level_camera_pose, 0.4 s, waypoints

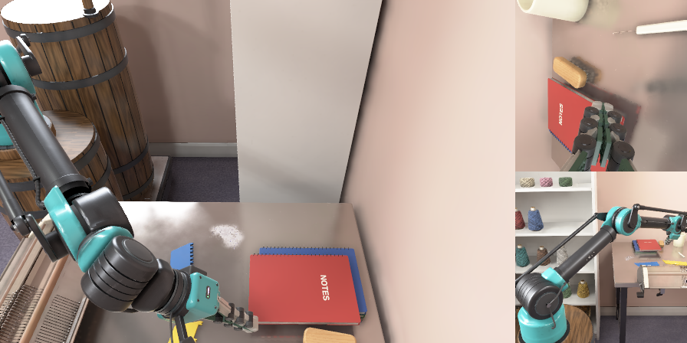R -18 627 300, 64 76 10, -77 63 8, 0. Camera 715, 0 67 74, 100 0 0
R495657325564576510423563508000

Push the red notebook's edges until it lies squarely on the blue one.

R496657324564576509423564508000
